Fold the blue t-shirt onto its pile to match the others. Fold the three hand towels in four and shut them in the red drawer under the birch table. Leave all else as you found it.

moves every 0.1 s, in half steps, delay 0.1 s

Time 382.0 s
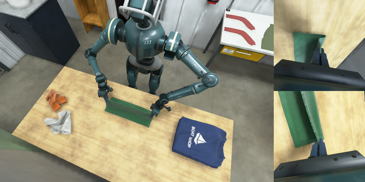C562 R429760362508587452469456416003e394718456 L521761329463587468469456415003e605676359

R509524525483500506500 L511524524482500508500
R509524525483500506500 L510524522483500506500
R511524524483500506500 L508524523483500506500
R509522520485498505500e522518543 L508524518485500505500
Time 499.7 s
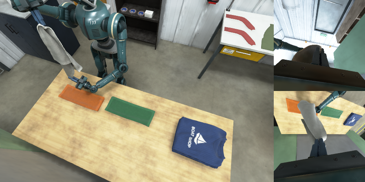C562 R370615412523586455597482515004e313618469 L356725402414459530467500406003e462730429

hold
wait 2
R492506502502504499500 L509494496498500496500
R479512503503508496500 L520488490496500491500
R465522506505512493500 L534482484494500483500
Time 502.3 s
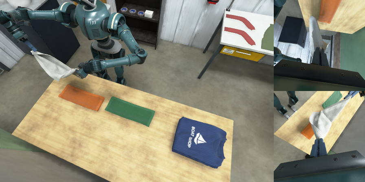C562 R325665415539587469550452428004e281652494 L395682384425561526462492408003e499670405

R497548495512522479500 L505452497486506480500
R502546495513520476500 L502450499484506481500
R504544494513518476500 L498448501485506483500
R505544493514518473500e496516511 L495446503486506485500
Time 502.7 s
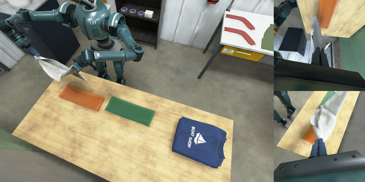C562 R324675414547583470530453417004e279657497 L397672383437574521457489410003e493660402

R507544492514518473500 L492448502486506485500
R509540491514518473500 L490450503484504485500
R509540491513518476500 L489448505484504485500
R512540492513518476500 L489450505486506485500
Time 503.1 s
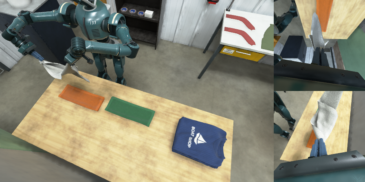C562 R325684412559576472510458410004e278661499 L395661383447583515453485413003e485651401

R513540494514518473500 L489450505486506485500
R514538491514518473500 L488454503486506485500
R515538490514518473500 L488456503486506485500
R520538490514514473500 L489458505486508485500
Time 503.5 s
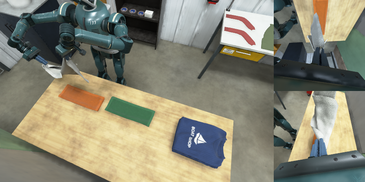C562 R328692410569567471491468406004e278666499 L393650384457590508447482417003e477641401

R524538491513512472500 L487458506485510487500
R536540487513510472500 L485458505487510491500
R546540485512508470500 L485458505489510490500
R548538484512508470500 L486462507489512490500e469454524
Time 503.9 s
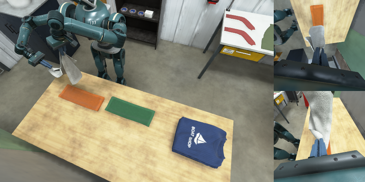C562 R333701408578555470477480405004e278672498 L390641386466594501440479422003e468632404

R543534484512508470510 L486468507487512491500e475450527
R532526489512508470504 L491476504488510493500e483462524
R517518494510506471519 L496486502490510494500e487476515
R488510503503504474500 L499494498496506495500e493488508
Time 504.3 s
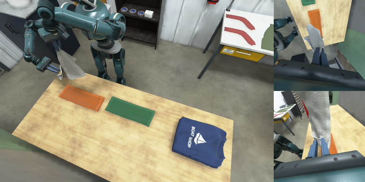C562 R342708404587538470469495405009e280679494 L387634387473596495433477429003e462623409

R465504515495502476531
R456500519493500481500 L498500501
R463498516496500487500
R479498508
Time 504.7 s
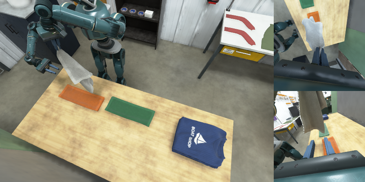C562 R337709406592522468467500405036e280684498 L387634387475597494431477431003e461622410

hold
R500500500
hold
hold
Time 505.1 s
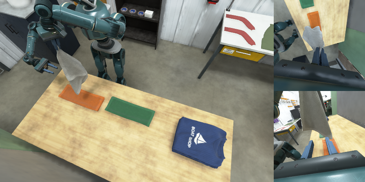C562 R334709407593519468467500406040e280685499 L387634387475597494431477431003e461622410

hold
hold
hold
hold
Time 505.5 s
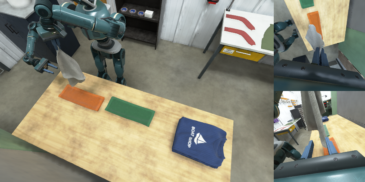C562 R334709407593519468467500406040e280685499 L387634387475597494431477431003e461622410

hold
hold
hold
hold
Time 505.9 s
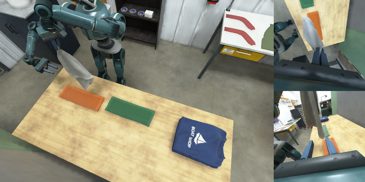C562 R334709407593520468467500406040e280685499 L387634387475597494431477431003e461622410

hold
hold
hold
hold
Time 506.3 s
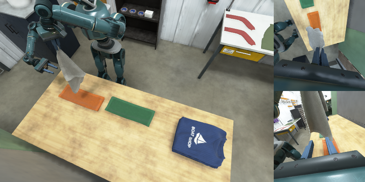C562 R334709407593520468467500406040e280685499 L387634387475597494431477431003e461622410

hold
hold
hold
hold
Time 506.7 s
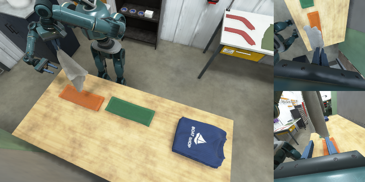C562 R334709407593520468467500406040e280685499 L387634387475597494431477431003e461622410

hold
hold
hold
hold
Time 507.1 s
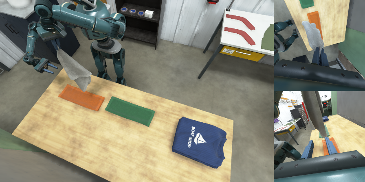C562 R334709407593520468467500406040e280685499 L387634387475597494431477431003e461622410

hold
hold
hold
hold
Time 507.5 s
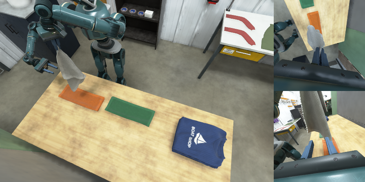C562 R334709407593520468467500406040e280685499 L387634387475597494431477431003e461622410

hold
hold
hold
hold
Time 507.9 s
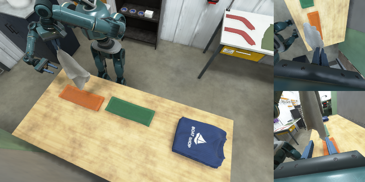C562 R334709407593520468467500406040e280685499 L387634387475597494431477431003e461622410

hold
hold
hold
hold
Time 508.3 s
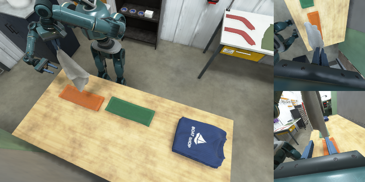C562 R334709407593520468467500406040e280685499 L387634387475597494431477431003e461622410

hold
hold
hold
hold
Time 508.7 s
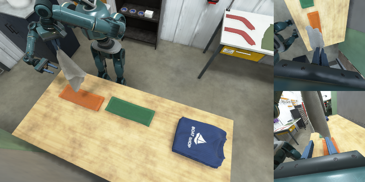C562 R334709407593520468467500406040e280685499 L387634387475597494431477431003e461622410

hold
hold
hold
hold
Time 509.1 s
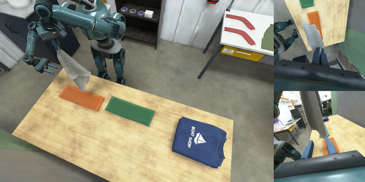C562 R334709407593520468467500406040e280685499 L387634387475597494431477431003e461622410

hold
hold
hold
hold
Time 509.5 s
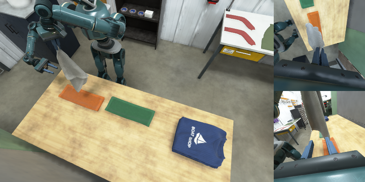C562 R334709407593520468467500406040e280685499 L387634387475597494431477431003e461622410

hold
hold
hold
hold
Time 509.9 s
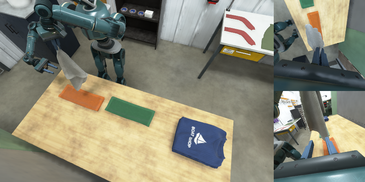C562 R334709407593520468467500406040e280685499 L387634387475597494431477431003e461622410

hold
hold
hold
hold
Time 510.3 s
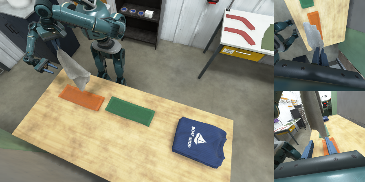C562 R334709407593520468467500406040e280685499 L387634387475597494431477431003e461622410

hold
hold
hold
hold
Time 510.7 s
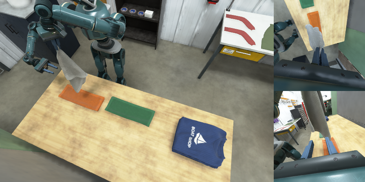C562 R334709407593520468467500406040e280685499 L387634387475597494431477431003e461622410

hold
hold
hold
hold
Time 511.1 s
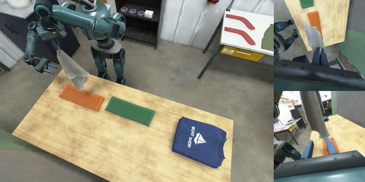C562 R334709407593520468467500406040e280685499 L387634387475597494431477431003e461622410

hold
hold
hold
hold
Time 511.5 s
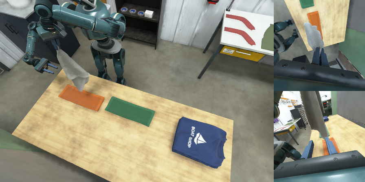C562 R334709407593520468467500406040e280685499 L387634387475597494431477431003e461622410

hold
hold
hold
hold
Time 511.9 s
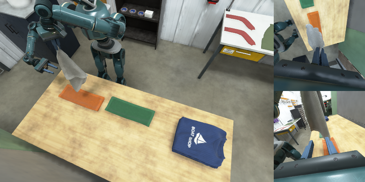C562 R334709407593520468467500406040e280685499 L387634387475597494431477431003e461622410

hold
hold
hold
hold
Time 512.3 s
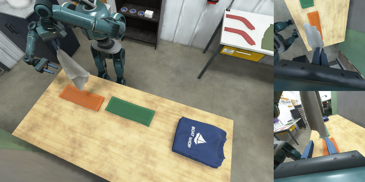C562 R334709407593520468467500406040e280685499 L387634387475597494431477431003e461622410

hold
hold
hold
hold
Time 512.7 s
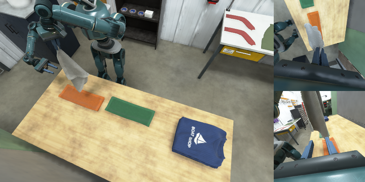C562 R334709407593520468467500406040e280685499 L387634387475597494431477431003e461622410

hold
hold
R507500501
R515502499501498502503
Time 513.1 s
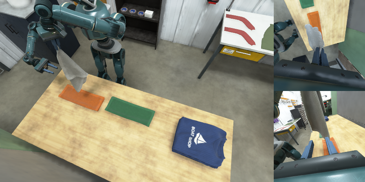C562 R334709407593520468467500406040e280685499 L387634387475597494431477431003e461622410

R527502500502498504500
R535502499501498506500e499490494
R543502502501498506500
R546502502502496508505
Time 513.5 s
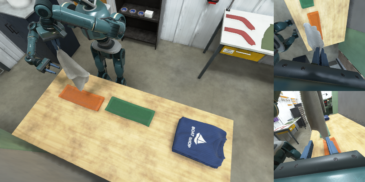C562 R339709407593522469468500405043e280684498 L387634387475597494431477431003e461622410

R549504501502496508500
R549502501502498508500
R550502503503498507500
R550502503503496507504
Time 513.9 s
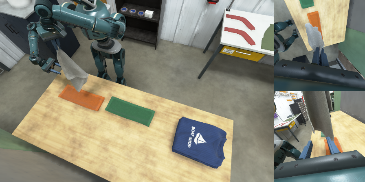C562 R349710408592528472471500404048e281683495 L387634387475597494431477431003e461622410

R549504501502496508500
R547504500502498508500
R545502501501498506500
R538502501501498506503
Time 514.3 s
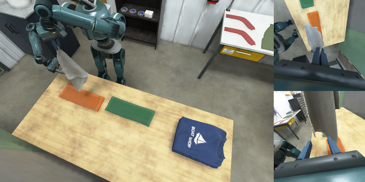C562 R360711408591534474473500404052e282682491 L387634387475597494431477431003e461622410

R529502501503498505500
R521500501
hold
hold
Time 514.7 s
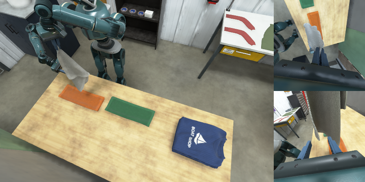C562 R366711408590537476474500403055e283681487 L387634387475597494431477431003e461622410

hold
hold
hold
hold
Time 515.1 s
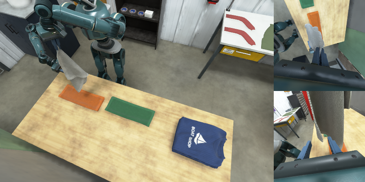C562 R367711408590537476474500403055e283681487 L387634387475597494431477431003e461622410

hold
hold
hold
hold
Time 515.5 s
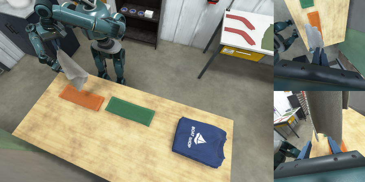C562 R367711408590537476474500403055e283681487 L387634387475597494431477431003e461622410

R512506497498498496497
R523512493497496493495e509512482
R528516493497494490500e513522481
R528514493497494490500e514526482
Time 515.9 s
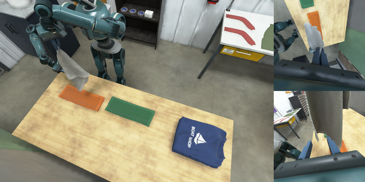C562 R369712407591535477475500403050e284683486 L387634387475597494431477431003e461622410

R526514494497496490500e515528484
R526512494497496490495e515524481
R525514492497496490500
R525512492497496490500
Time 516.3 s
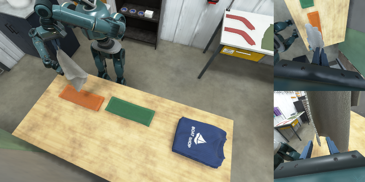C562 R374715406594527480479500402045e287688482 L387634387475597494431477431003e461622410

R516508497499496494500
hold
R500500500
hold
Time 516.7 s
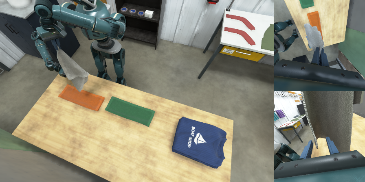C562 R378717405596523482481500402045e289692480 L387634387475597494431477431003e461622410

hold
R500500500500500500460
R500500500500500500460
R500500500500500500460
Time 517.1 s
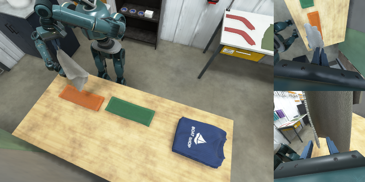C562 R378717405596523482481500402041e289692480 L387634387475597494431477431003e461622410

hold
hold
hold
hold
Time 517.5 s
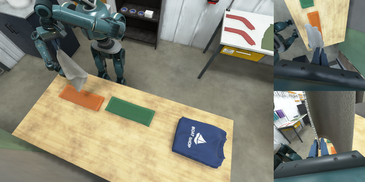C562 R378717405596523482481500402005e289692480 L387634387475597494431477431003e461622410

hold
hold
hold
hold
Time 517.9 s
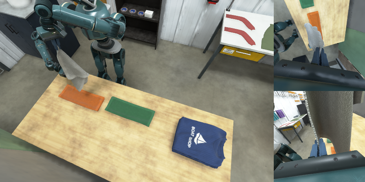C562 R378717405596523482481500402003e289692480 L387634387475597494431477431003e461622410

hold
hold
hold
hold
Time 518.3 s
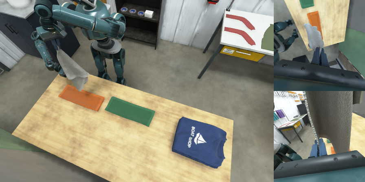C562 R378717405596523482481500402003e289692480 L387634387475597494431477431003e461622410

hold
hold
hold
hold
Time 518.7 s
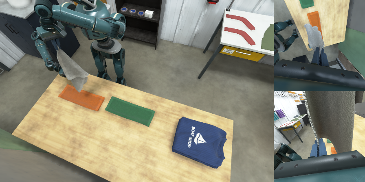C562 R378717405596523482481500402003e289692480 L387634387475597494431477431003e461622410

hold
hold
hold
hold
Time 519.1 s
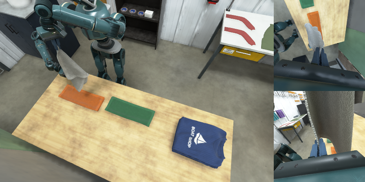C562 R378717405596523482481500402003e289692480 L387634387475597494431477431003e461622410

hold
hold
hold
R490502503500502504500 L506504499
R480502505502502508500 L513510496501498497500e515496504
